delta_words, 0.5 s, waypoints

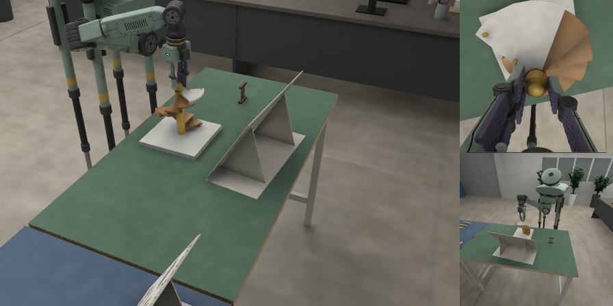R -172 720 1418, -1 100 1, -64 0 -77, 27. Base. Camera 947, 1 58 81, 100 -1 0

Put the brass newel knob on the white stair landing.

R down 1 near 1 tipnear 1 cw 67 close 11 B500500500
